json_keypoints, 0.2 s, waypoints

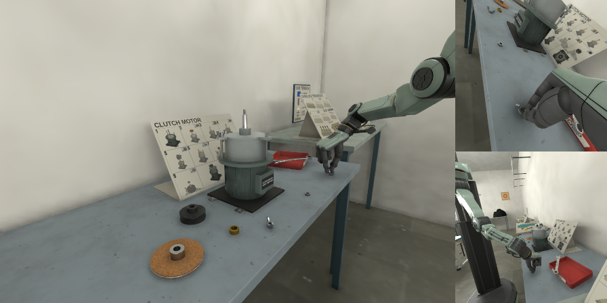R 535 351 27, 0 0 -100, -46 89 0, 0, tips 19 46 148, 22 63 150, 8 54 75, -14 52 67. Base. Camera -434 366 337, 88 42 -24, 42 -91 -4
{"arm": {"points": [535.8, 350.3, 147.4, 540.0, 341.8, 27.3, 530.9, 359.6, 27.4], "thumb": [19.4, 45.7, 148.3], "index": [22.4, 63.0, 150.4], "middle": [8.1, 54.3, 75.3], "ring": [-14.2, 52.0, 67.2]}, "base": [0.0, 0.0, 0.000]}

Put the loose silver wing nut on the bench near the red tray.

{"arm": {"points": [535.5, 351.0, 145.4, 540.0, 342.4, 25.4, 530.9, 360.2, 25.5], "thumb": [22.2, 57.7, 144.3], "index": [24.6, 50.0, 145.5], "middle": [8.1, 53.5, 75.9], "ring": [-14.3, 52.1, 67.2]}}
